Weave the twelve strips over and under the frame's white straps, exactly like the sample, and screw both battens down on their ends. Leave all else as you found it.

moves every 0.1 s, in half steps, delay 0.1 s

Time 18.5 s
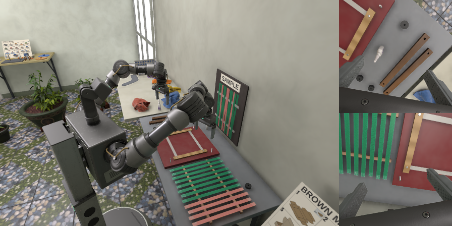C531 R548674480500600500435500576110e523597423 L484669576500600500435500576110e423598556

hold
R500496500 L500498500
R500490500e500490500 L500490500e500490500
R500480500e500480500 L500480500e500480500
R498470500e502470500 L498470500e500470502
R498462500e500464500 L498462500e500462502
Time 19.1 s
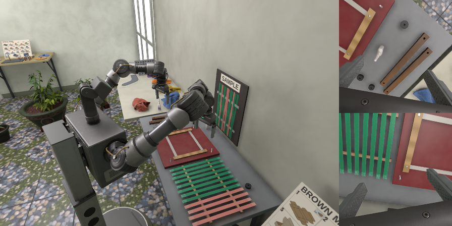C531 R548672480500600500435500576110e523595423 L485667576500600500435500576110e423596556

R500454500e500456500 L500454500e500456498
R500446500e496452501 L500446498e501452494
R500448500e496452499 L500448498e501454494
R500454498e498456500 L500454500e500456498
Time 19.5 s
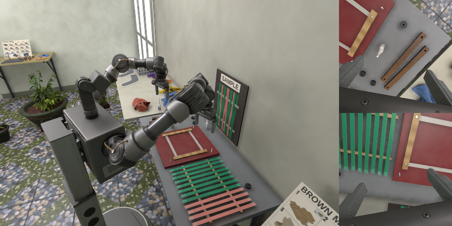C531 R548663480500600500435500576110e523586423 L484658576500600500435500576110e423588556

R500458500e500458500 L500458502e500458500
R500458500e500458500 L500458502e500458500
R498456500e500458500 L500456500e500458500
R498458500e500458500 L498458500e500458502
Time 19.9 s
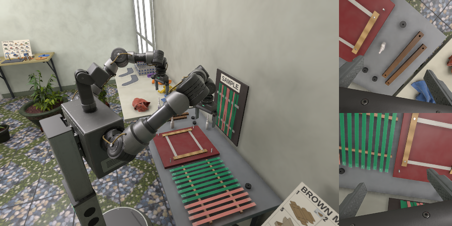C531 R548654480500600500435500576110e522577423 L485649576500600500435500576110e423579555

R500456500e500456500 L498456500e500456500
R500458500e500458500 L498458500e500458500
R500458500e500458500 L500458500e500458500
R500460500e502460500 L500460500e500458502
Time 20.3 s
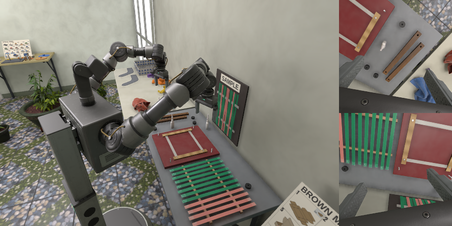C531 R548645480500600500435500576110e522568423 L484640576500600500435500576110e423570555

R500458500e500458500 L500458500e500458500
R500458500e500458500 L500458500e500458500
R498456500e500456500 L500456500e500458500
R498456500e500456500 L498456500e500456500
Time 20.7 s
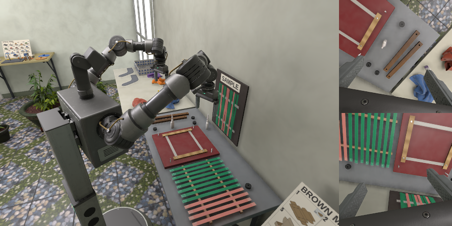C531 R548636480500600500435500576110e522560423 L484631576500600500435500576110e423561555

R500456500e500456500 L500454500e500456500
R500458500e500458500 L500458500e500456500
R500458500e500458500 L500458500e500458502
R500458500e500458500 L498458500e500458502
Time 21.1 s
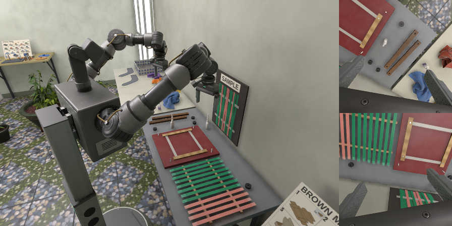C531 R548626480500600500435500576110e522549423 L484621576500600500435500576110e423550555

R500456500e500456500 L500456500e500456500
R498456500e500456500 L500458500e500456500
R498456500e500456500 L500456500e500456500
R500460500e502460498 L498460500e499458504
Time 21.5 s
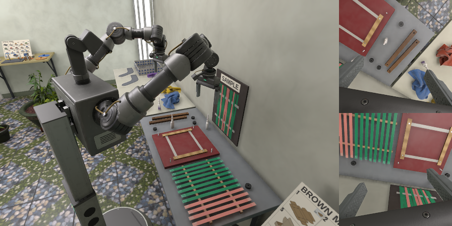C531 R548618480500600500435500576110e522542423 L484613576500600500435500576110e423543555

R500468500e504462499 L500468500e499460508
R500478500e504472499 L500478500e499472508
R500488500 L500488500e500484502
L500496500e500496500
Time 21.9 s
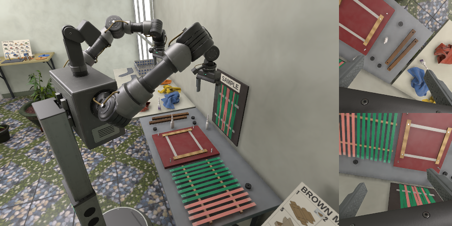C531 R548611480500600500435500576110e523534423 L484606576500600500435500576110e423535556

hold
hold
hold
R495514495500492500500
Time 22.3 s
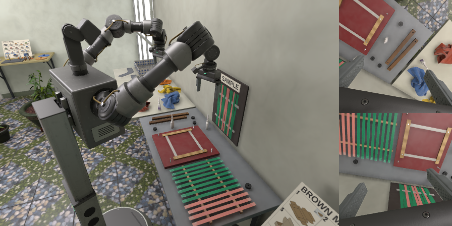C531 R548611480500600500435500576110e523534423 L484606576500600500435500576110e423535557

R489536490500482500500
R482570481500468500500
R475598474500456500500
R470618467500446500500
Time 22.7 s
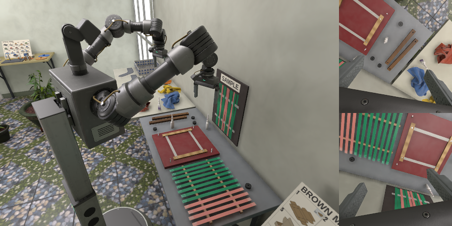C531 R546621477500600500424500565110e526537420 L484606576500600500435500576110e423535556

R468624467500442500500e544570474
R466624467500442500500e546586476
R466626469500442500500e543592482
R466626469500442500500e536588487
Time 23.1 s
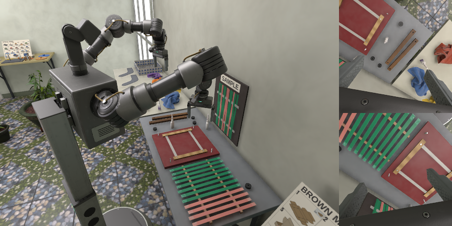C531 R539647471500600500404500529110e535551415 L484606576500600500435500576110e423535556

R466626467500442500500e532592490
R466626467500442500500
R466624467502442500500e522600491
R466626467500440500500e517602494
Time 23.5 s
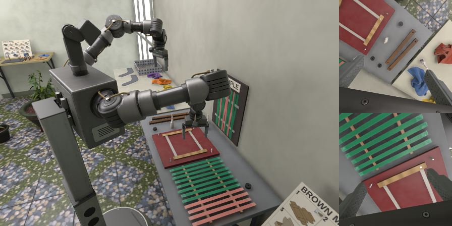C531 R532673464500600500401500487110e542570413 L484606576500600500435500576110e423535556

R466624467500442500500e512610490
R470620469500444500500
R470612469500448500500
R477584478500460500500
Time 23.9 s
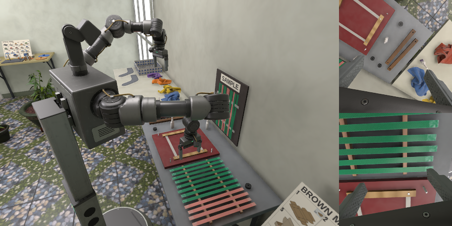C531 R525699458500600500414500448110e544592412 L485606576500600500435500576110e423535556

R484552486502474500500
R493524493502488500500
hold
hold
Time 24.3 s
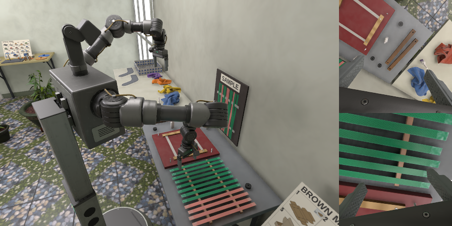C531 R523709455500600500424500435110e544601411 L484606576500600500435500576110e423535556

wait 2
B501500501
B508500507
B521500520
R501502506 L501502504 B535501534
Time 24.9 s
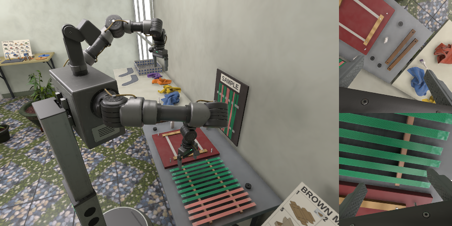C531 R523708456500600501424500435110e545601413 L484605576500600500435500576110e423535557

L506508515 B547502545
B554502551
B557503552
B553502550
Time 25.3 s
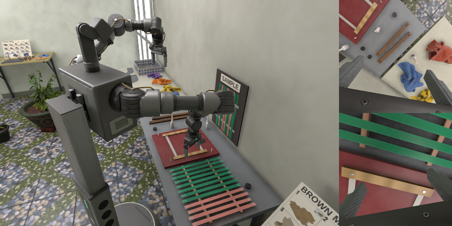C531 R534709484500600501432500426110e560601443 L481605598500600500426500568110e422535572

B546502543
B534501531
B519501519
R499496492 L499494490 B506500502
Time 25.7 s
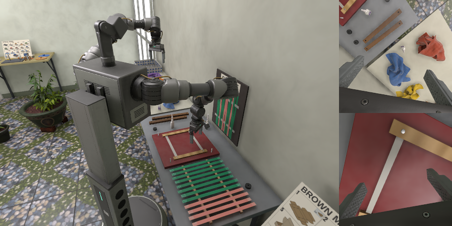C531 R542709515500600500442500419110e573601477 L475606623500600500418500558110e420535588

L500494488 B501500484
B502500465
R501500492 L503496492 B505500449
L510502501 B507500438
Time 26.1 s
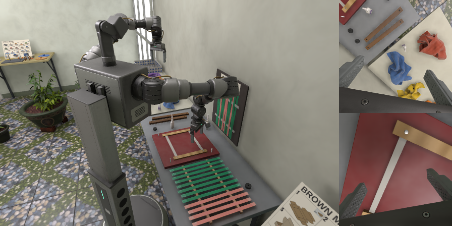C531 R544708512500600500439500420110e574601474 L480605621500600500420500560110e425535589

B508500432
B507500430
R498498498 L499498496 B506500434
B506500443
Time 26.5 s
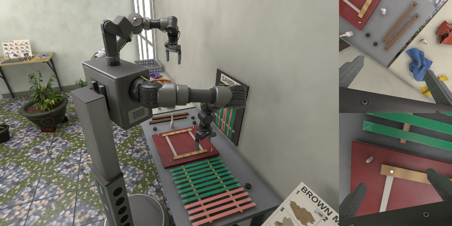C531 R552709490500600500426500433110e573601447 L511606610500600500433500574110e449535588

L492496497 B505500457
B503500474
R501500508
L495502509
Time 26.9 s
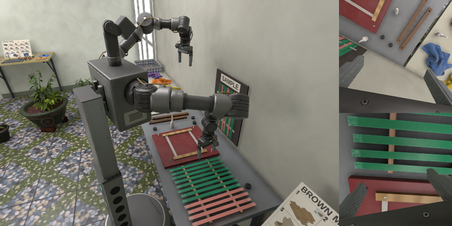C531 R553709473500600501417500444110e569601428 L528605597500600500443500583110e465535585

hold
hold
hold
hold
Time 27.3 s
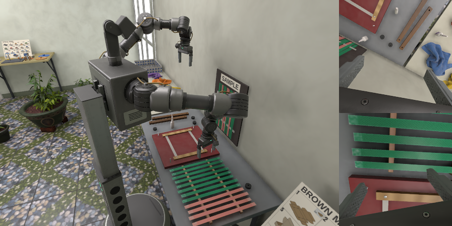C531 R553708475500600500417500444110e569601429 L527606599500600500443500582110e464535586

hold
R500500502
hold
hold
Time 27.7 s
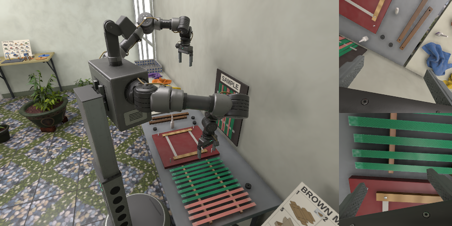C531 R553709474500600500417500444110e569601429 L528606598500600500443500582110e464535586

R496506497500482500460 L488512498500508500500
R494516497500460500460e497524493 L474530496500518500500
R490526497500436500460 L452560497500532500500
R488530496500422500460 L432582498500544500500
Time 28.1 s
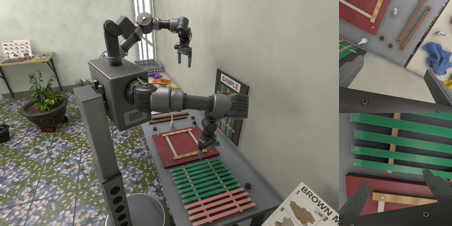C531 R553710474500600500425500433090e569603428 L525608598500600500448500586110e462535589

R486532498500414498460 L417596498500554500500
R484532496500412498460e495530503 L414602496498558500500e443526573
R486528496500412500500e496524501 L414604492498558500500
R489524492500414500500e497516504 L415606490500558500500e456552568
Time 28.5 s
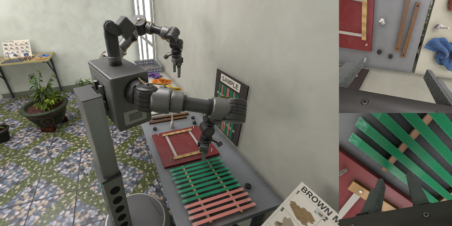C531 R550717474500600500475500403032e569608429 L510627598500600500481500598110e450540605

R493516495500428500500e499506508 L414604492500560500500e462566565
R492508497500446500500e498510500 L414604496500558502500e465566558
R496502501500470500500e499508496 L414606496500558502500e465576558
L414604496500558500500
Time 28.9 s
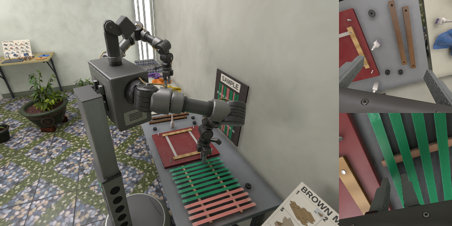C531 R548720472500600500526500403021e568611430 L493649596500600500524500597110e442551618

L414604494500558500500e465590549
L416602492500558500500e463592543
L418602492500556500500e458604540
L424592495500552500500e459594531
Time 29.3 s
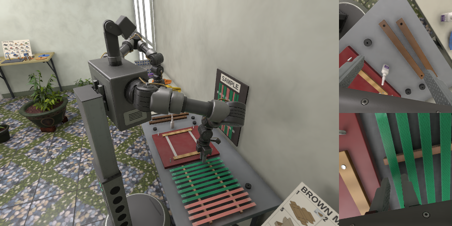C531 R548720472500600500530500405021e568611429 L475671595500600500561499579110e435570628

L440570497500540502500e469566520
L462544499500526500500
L482520497500512500500
hold
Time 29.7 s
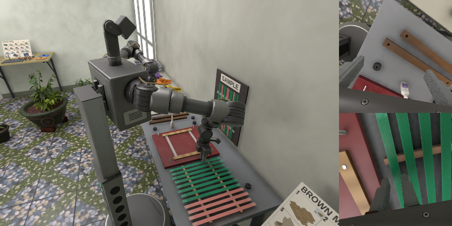C531 R548720473500600500530500405021e568611429 L462686595500600500582500558110e428584633

R500500498 L500500498
hold
R500502500 L500500500
R500508500
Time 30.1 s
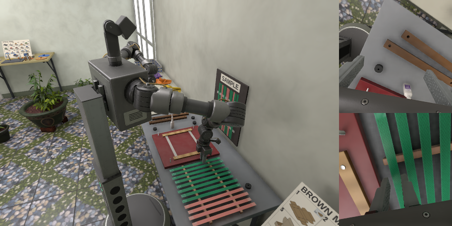C531 R548720472500600500530500405021e568611429 L462687594500600500582500557110e428585633

R500516498
R502522498
R502522498
R502514500
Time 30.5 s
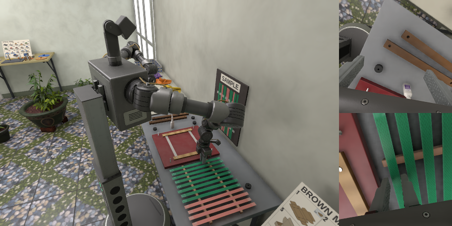C531 R548723472500600500530500405021e567613429 L462687594500600500582500557110e428585633

hold
hold
R498498498500500498497
hold
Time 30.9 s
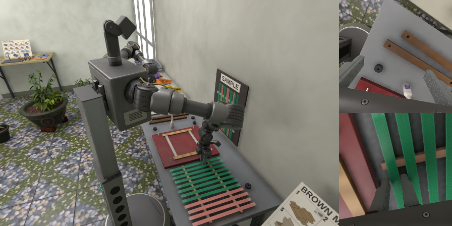C531 R549725472500600500530500405021e567614430 L462687594500600500582500557110e428585633

hold
R502500500500500500497
hold
hold
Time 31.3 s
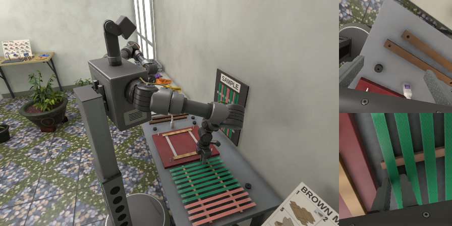C531 R548725472501600500530500405018e567614429 L462687594500600500582500557110e428585633

R498500500500500500496
R498500500500500500509
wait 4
R500488500
R500472502
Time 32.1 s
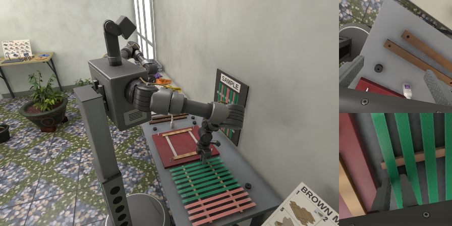C531 R548725472500600500530500405018e567614429 L462687594500600500582500557110e428585633

R500456512
R500448526
R501452553
R501464577
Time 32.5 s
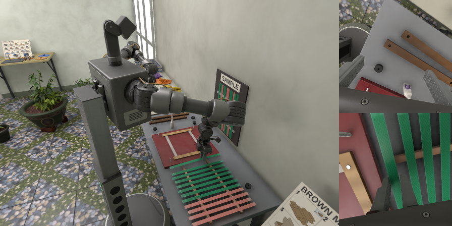C531 R549717474501600500530500405018e568610430 L462687594500600500582500557110e428585633

R502480601
R501492617e490494612
R502504628
R502510630
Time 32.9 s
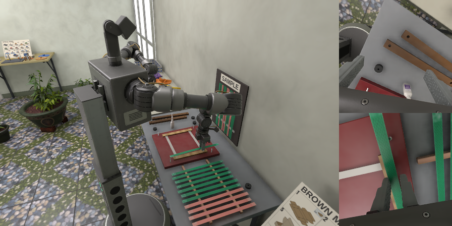C531 R549712494500600500530500405018e568607448 L462687594500600500582500557110e428585633

R500514627500500500500
R500514627
R500516627
R502516626
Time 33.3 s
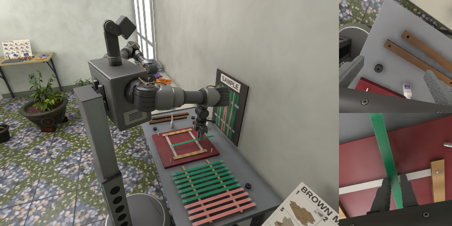C531 R550715524500600499530499405018e558612478 L462687594500600500582500557110e428585633

R502514615
R500510599
R502508571
R504504545
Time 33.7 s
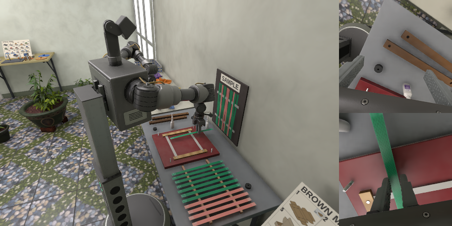C531 R550718547500600500530500405018e543616497 L462687595500600500582500557110e428585633

R503502519
hold
hold
hold
